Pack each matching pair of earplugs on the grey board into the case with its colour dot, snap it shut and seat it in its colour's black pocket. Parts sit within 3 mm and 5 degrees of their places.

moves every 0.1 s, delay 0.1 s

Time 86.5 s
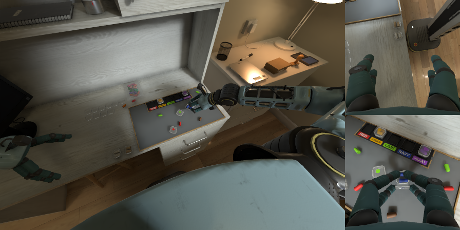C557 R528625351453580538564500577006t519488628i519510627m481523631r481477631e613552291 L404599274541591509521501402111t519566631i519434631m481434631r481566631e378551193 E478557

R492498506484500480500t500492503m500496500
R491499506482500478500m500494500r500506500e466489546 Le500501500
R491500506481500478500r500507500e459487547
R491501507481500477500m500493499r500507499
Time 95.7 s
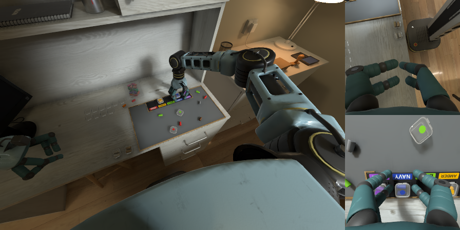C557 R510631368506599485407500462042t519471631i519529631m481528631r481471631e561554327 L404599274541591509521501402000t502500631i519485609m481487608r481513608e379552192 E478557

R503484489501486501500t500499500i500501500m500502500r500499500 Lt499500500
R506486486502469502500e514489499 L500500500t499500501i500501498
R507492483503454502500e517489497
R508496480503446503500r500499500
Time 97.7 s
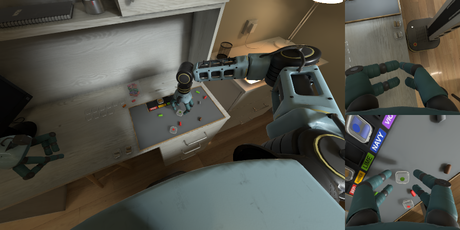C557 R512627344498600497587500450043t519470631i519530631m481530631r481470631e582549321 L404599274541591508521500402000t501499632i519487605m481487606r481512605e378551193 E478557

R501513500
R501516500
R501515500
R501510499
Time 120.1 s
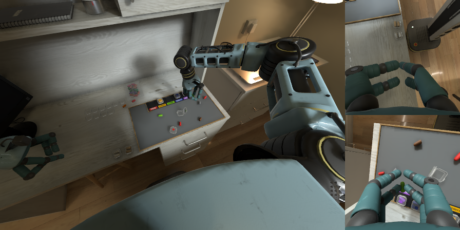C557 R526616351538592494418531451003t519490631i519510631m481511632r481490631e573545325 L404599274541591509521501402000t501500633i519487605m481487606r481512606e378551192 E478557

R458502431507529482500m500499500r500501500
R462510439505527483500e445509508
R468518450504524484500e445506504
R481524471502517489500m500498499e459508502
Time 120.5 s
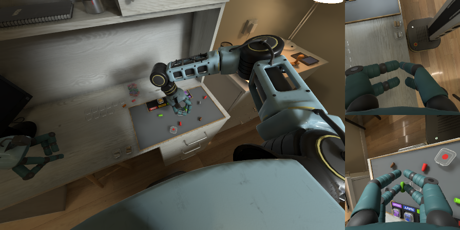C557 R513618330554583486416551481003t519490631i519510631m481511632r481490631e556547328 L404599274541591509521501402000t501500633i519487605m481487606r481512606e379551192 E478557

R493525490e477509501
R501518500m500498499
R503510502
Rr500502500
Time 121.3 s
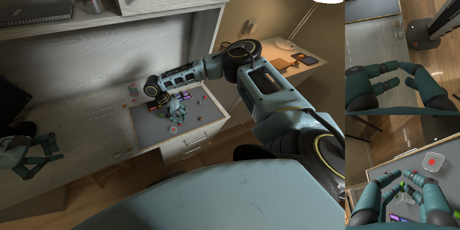C557 R512625327556581482417555488003t519490631i519510631m481510631r481490632e550549328 L404599274542590509521501402000t501500633i519487605m481487606r481512606e379551192 E478557

R501502507500500501500
R500504517500500502500
R500507525500500503500m500498500
R501509526500500504500
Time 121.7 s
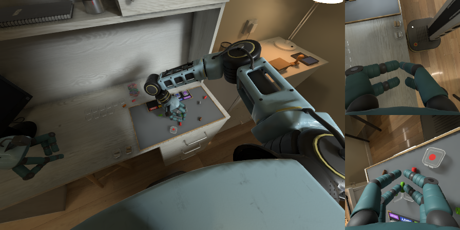C557 R511626332555582482416554488003t519490631i519510631m481510631r481490631e550550328 L404599274541591509521501402000t501500633i519487605m481487606r481512606e379551192 E478557

R503511521
R504511515t500497500i500503500m500501500r500499499
R504509508t500496500i500504500m500504499r500496499
Rt500496500i500504500m500504499r500496499
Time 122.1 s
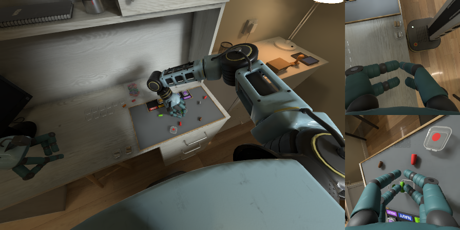C557 R512630338553583481415551488007t519488631i519511631m481511631r481489631e549552328 L404599274541591509521501402000t501500633i519487605m481487606r481512606e379551192 E478557

Rr500496500
Rm500502500r500498500
Rr500499501
hold
R495494498
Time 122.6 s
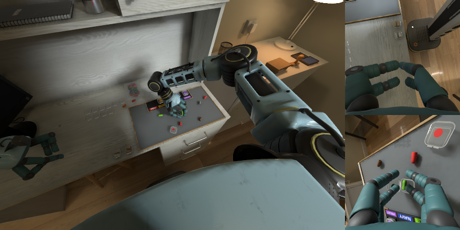C557 R512631338553583482415551488012t519486631i519514631m481514631r481486631e550552328 L404599274541591509521501402000t501500633i519487605m481487606r481512606e379551192 E478557

R487486497t500497500i500503500m500503500r500498500
R481482496499489504500r500497500
R480484495497475509500i500503500e496488501
R482489495494461513500e504485500
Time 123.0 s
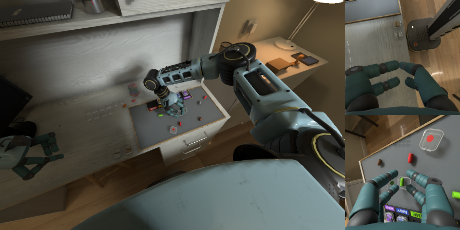C557 R507626338551585487415548478017t519483631i519516631m481516631r481483631e548550327 L404599274542590509521501402000t501500633i519487605m481487606r481512606e379551192 E478557

R482493496492454515500
R482496498490450515500
R480497500488449514500
R479498502486449512500
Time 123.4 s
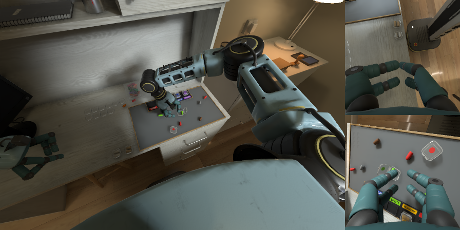C557 R500624337538592503435529429018t519483631i519517631m481517631r481483631e550547328 L404599274542590509521501402000t501500633i519487605m481487606r481512606e379551192 E478557

R477499503484449510500e498500500
R478500503483450507500e492502500
R480501504483451504500e491501499
R483506503487461502500
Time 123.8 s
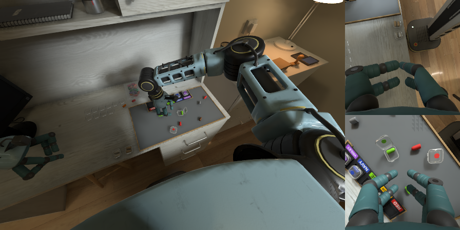C557 R492624339528596503486508401018t519483631i519517631m481517631r481483631e549547328 L404599274541591509521501402000t501500633i519487605m481487606r481512606e379551192 E478557

R486510502491474501500
R491510500
hold
R499502499500499501500
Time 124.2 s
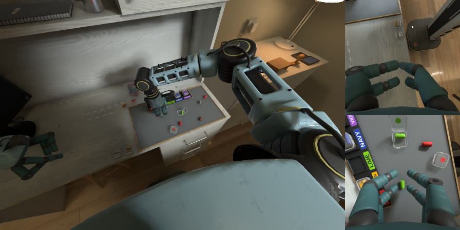C557 R488627339526596502509499400018t519483631i519517631m481517631r481483631e545549327 L404598274541591509521501402000t501500633i519487605m481487606r481512606e379551192 E478557

hold
R501500500
hold
R502501500
R502506500500498500500
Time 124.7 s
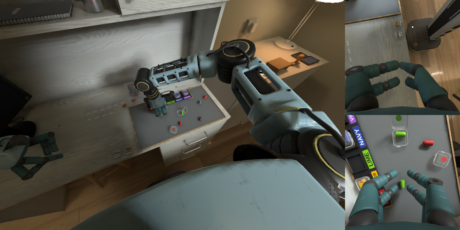C557 R487627339526597502509500400018t519483631i519517631m481517631r481483631e545549327 L404598274542590509521501402000t501500633i519487605m481487606r481512606e379551192 E478557

R502511500501497500500
R501515500501496500500
R501514500t500504501i500494500m500496501r500506500
R501509500500498501500t500504501
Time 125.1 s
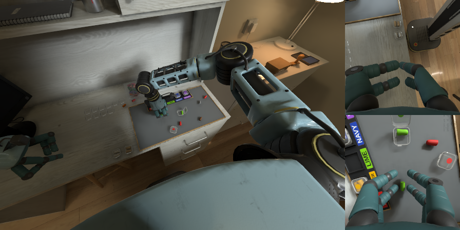C557 R488631339526596503512500401017t519484631i519516631m481516631r481483631e544551327 L404598274541591509521501402000t501500633i519487605m481487606r481512606e379551192 E478557

Rt500505500i500494500m500496500r500506500
Rt500502499i500498499r500502499
Rt500508497i500490496m500489496r500510496
Rt500512495i500482492m500481492r500518492
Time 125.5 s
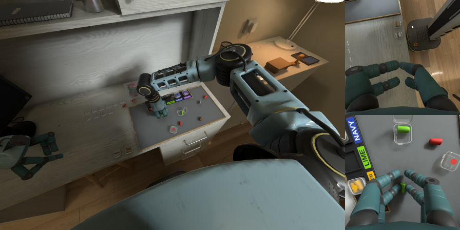C557 R488632340525597503513500401005t519489631i519510630m481512631r481489631e544552327 L404598274541591509521501402000t501500633i519487605m481487606r481512606e379551192 E478557

Rt500516493i500477488m500476488r500523488
Rt500498501i500502501m500500501r500500501
R502496499t500503499i500495498m500493497r500507497
R504485499t500497502i500505502m500501501r500498501
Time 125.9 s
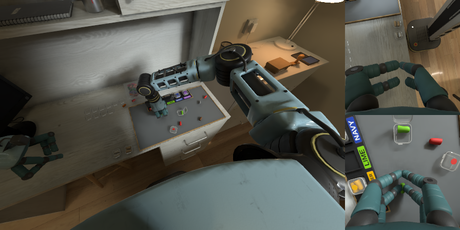C557 R488632340525597503513500401000t519492630i519506629m481509631r481491631e545551327 L404598274541591509521501402000t501500633i519487605m481487606r481512606e379551192 E478557

R509476497501505500500i500504502
R515476492504522500500m500501501r500499501
R521482488506540499500e519489501
R527490484508553498500e520493501
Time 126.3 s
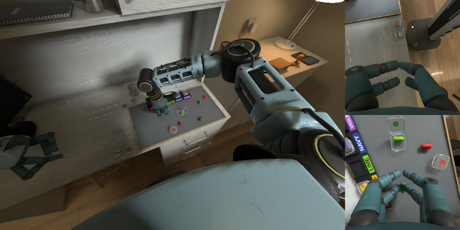C557 R492625337526597502493504400002t519490631i519509631m481511632r481489632e550548328 L404599274542590509521501402000t501500633i519487605m481487606r481512606e379551192 E478557

R530496483508558497500e522495500 Le500495501
R531499483508560495500m500498499e523499499 Le500499501
R530500484507561494500r500502499e522501499
R529500485506560492500e522501498 Le500499501
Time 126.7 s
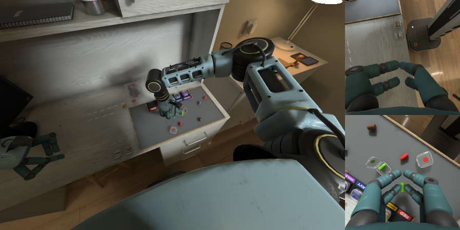C557 R501625332528596493431515429003t519490631i519509631m481510631r481489632e558548328 L404600274542590509521501402000t501500633i519487605m481487606r481512606e379551192 E478557

R526500487504555492500e521502497
R522501490502545493500m500498499r500502499e516503498
R516500494501533495500e512501498
R509499496500519497500e506500499
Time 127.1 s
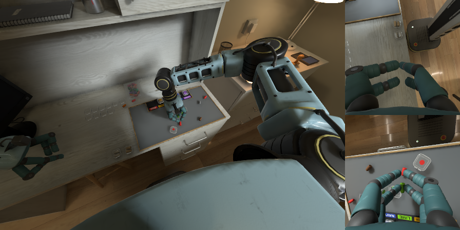C557 R509625328528594480405523478003t519490631i519509631m481510631r481490631e565547327 L404599274542590509521501402000t501500633i519487605m481487606r481512606e379551192 E478557

R505500498500509498500
hold
hold
hold
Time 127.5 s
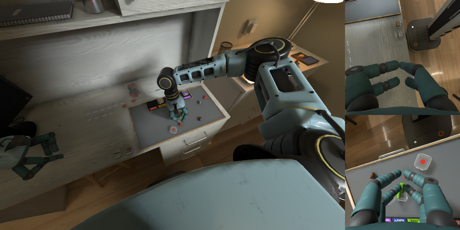C557 R510625327528594478404525485003t519490631i519509631m481510631r481490631e566547327 L404599274541591509521501402000t501500633i519487605m481487606r481512606e379551192 E478557

R499502509r500502500
R498505519m500498500
R497507525r500503499
R499509523
R501510517
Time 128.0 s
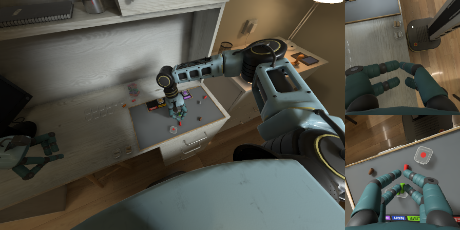C557 R509626334528593478404525485003t519490631i519509631m481510632r481490631e563549327 L404599274541591509521501402000t501500633i519487605m481487606r481512606e379551192 E478557

R503511511t500496500i500505500m500502499r500497499
R503508506m500503499r500496499
Rm500503499r500496499
Rr500497500
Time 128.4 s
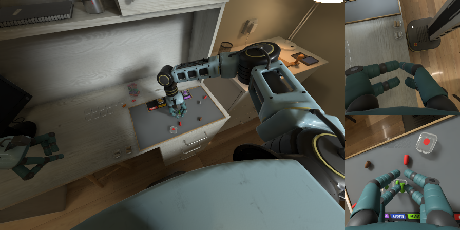C557 R509630337528593478404525485010t519487631i519513631m481512631r481488630e562551327 L404599274541591509521501402000t501500633i519487605m481487606r481512606e379551192 E478557

Rt500499500m500502500
Rr500499501
R500498499
R495490498
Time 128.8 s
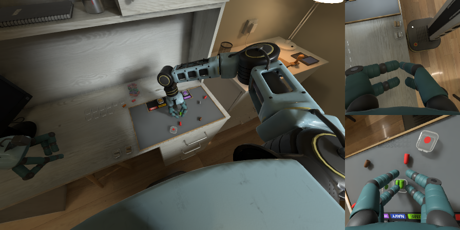C557 R509630338528594478404525485012t519486631i519514631m481514631r481486631e562551327 L404599274541591509521501402000t501500633i519487605m481487606r481512606e379551192 E478557

R489482498500501500500t500494500i500506500m500506500r500494500
R488474499498507501500t500485500i500515500m500515500r500485500
R490472500496515502500
R498477502492529505500e513496498 Le500499502
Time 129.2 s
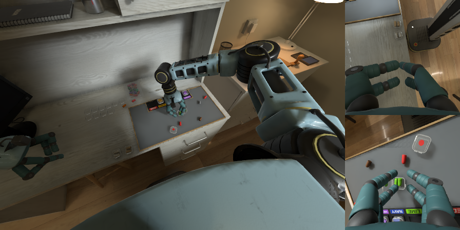C557 R506624337527593476404525489029t519477631i519522631m481522631r481478631e561548327 L404599274541591509521501402000t501500633i519487605m481487606r481512606e379551192 E478557

R504485504489541507500i500505500m500505500e526501496
R511492506488548510500e541505491
R516496507489551512500t500499500e550507487
R520497508491551514500
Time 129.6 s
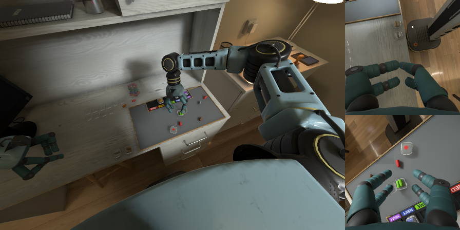C557 R506619338502591458407517532042t519471631i519529631m481529631r481471631e573549325 L404599274542590509521501402000t501500633i519487605m481487606r481512606e379552192 E478557

R522498507492551515500
R523498507494551517500
R522499506497550517500
R520500505499548517500
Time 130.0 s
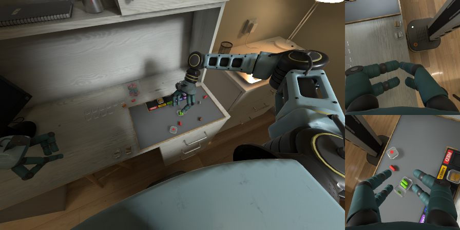C557 R512618341461584462439508579043t519470631i519529631m481529631r481471631e594552314 L404599274542590509521501402000t501500633i519487605m481487606r481512606e378552192 E478557

R518501503501544515500
R515505501502533511500
R512508500502521507500
R507508500
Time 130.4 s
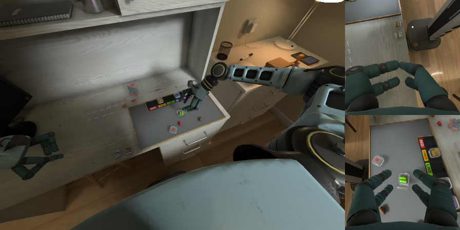C557 R517618343436576488482500598043t519470631i519529631m481529631r481471631e607553301 L404599274541591509521501402000t501500633i519487605m481487606r481512606e378551193 E478557

hold
hold
hold
hold
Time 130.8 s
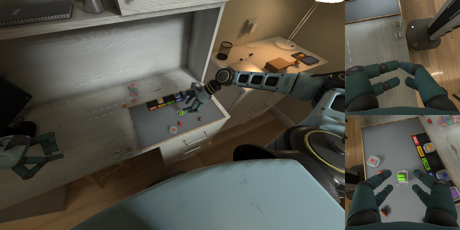C557 R518620343434575492487500599043t519470631i519529631m481529631r481471631e608553299 L404599274541591509521501402000t501500633i519487605m481487606r481512606e378551192 E478557

R499504499500499500500
R497509499500498500500
R495512499
R495512499500498500500t500505500i500495500m500495500r500505500
R497508499
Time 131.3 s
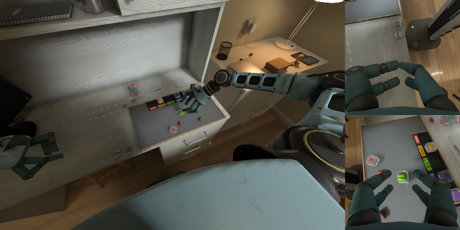C557 R517623343434575491486500599043t519470631i519529631m481529631r481471631e607554301 L404599274541591509521501402000t501500633i519487605m481487606r481512606e378551192 E478557

R499504499t500505500i500495500m500495500r500505500
Rt500506500i500495500m500495500r500505500
Ri500495500m500495500r500505500
Rt500503499i500495499m500495499r500505499
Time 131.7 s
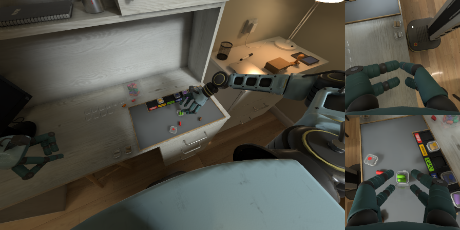C557 R517625343434575490485500599030t519477631i519523631m481524631r481476631e606554302 L404599274541591509521501402000t501500633i519487605m481487606r481512606e378551192 E478557

Rt500508497i500486495m500485495r500515495
Rt500513495i500479491m500476491r500524491
R500500499500500499500t500510496i500483493m500478492r500522492
R498499498500500494500t500504498i500493497m500481493r500519493e496494506
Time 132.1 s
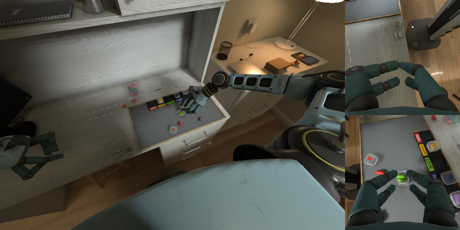C557 R517625343434575490485500599004t519488628i519508626m481523631r481477631e606554302 L404599274541591509521501402000t501500633i519487605m481487606r481512606e378551192 E478557

R495498498502500487500t500490504i500515506m500497500r500503500
R491497498503499480500m500496500
R489498498504499475500r500504500
R488499498505500472500m500494500r500506500
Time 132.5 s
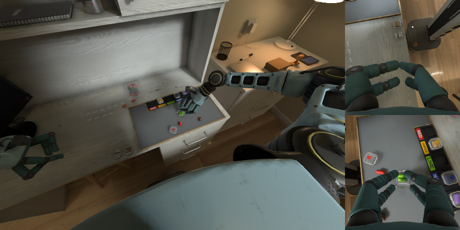C557 R515625343447584491484501599019t519481631i519516630m481524631r481476632e602552307 L404599274541591509521501402000t501500633i519487605m481487606r481512606e378551192 E478557

R488500498505501471500m500493499r500507499
R489502498505501470500m500493499r500508499
R490503498505500470500m500492498r500508498
R490503498506500471500r500509498
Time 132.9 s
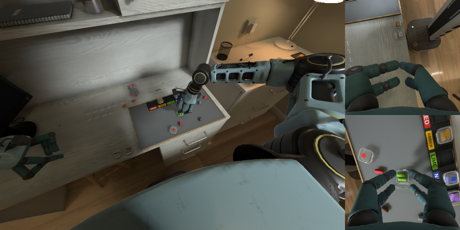C557 R512626342478598496485501599024t519480631i519520631m481523632r481476632e589548318 L404599274541591509521501402000t501500633i519487605m481487606r481512606e378551192 E478557

R490504498506500471500m500491498r500510497
R491505498505500473500e442493522
R491506497504500477500t500497500i500503500m500493498r500507497e448493516
R491506497502500487500r500507497e466497509
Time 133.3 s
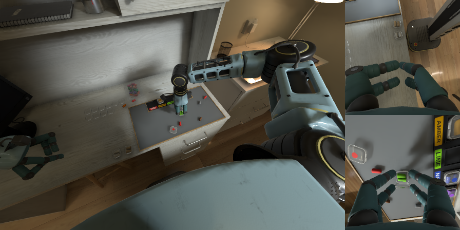C557 R509628342512599501485500599024t519480631i519520631m481524632r481477632e571546325 L404599274541591509521501402000t501500633i519487605m481487606r481512606e379551192 E478557

R490506497501500499500m500493497
R491505498499500511500
R492505498497500521500t500501500m500494498r500505499
R495504498495500528500t500505498i500492498m500489497r500509497
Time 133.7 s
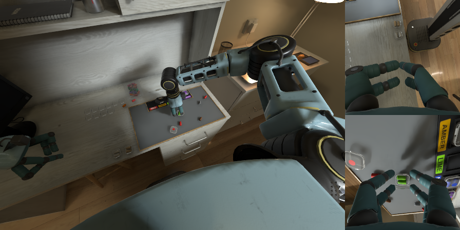C557 R506629341512599502485500599030t519477631i519523631m481524631r481477631e571547325 L404599274542590509521501402000t501500633i519487605m481487606r481512606e379551192 E478557

R497503498495499532500t500512496i500482494m500479493r500519494
R499501499496500529500t500518493i500473488m500469487r500529488
R501501500497500523500i500478490r500530488
R500502500498500514500t500492504i500512505m500498500r500503500
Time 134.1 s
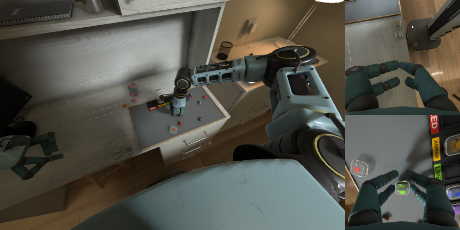C557 R503630341479598497484500599000t519491626i519504624m481522631r481477631e585551320 L404599274542590509521501402000t501500633i519487605m481487606r481512606e378551192 E478557

R500505500m500498500r500504500
Rm500497500r500505500
Rr500507499
Rm500495499
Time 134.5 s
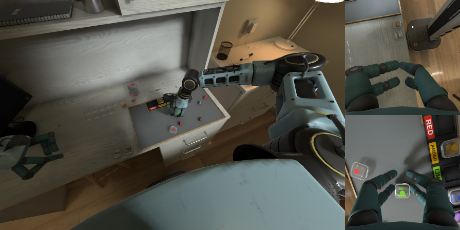C557 R503631341471596495484500599021t519481631i519518631m481523632r481476632e587552319 L404599274541591509521501402000t501500633i519487605m481487606r481512606e378551192 E478557

Rm500494499r500508499
Rm500493499
Rm500492498r500509498
R501493499m500491498
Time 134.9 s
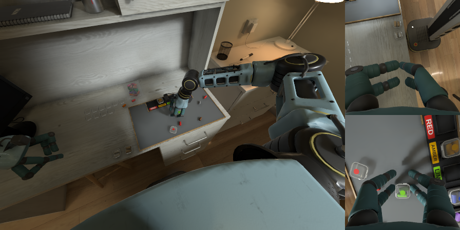C557 R503631341471596495484500599023t519480631i519520631m481524632r481477632e587552319 L404599274541591509521501402000t501500633i519487605m481487606r481512606e378551192 E478557

R501482499r500510497
R499474502500493500500t500497500i500503500m500493498r500507497e499489501
R496473508500479499500m500493497e490489506
R493481514501464497500m500492497r500507497e477493512
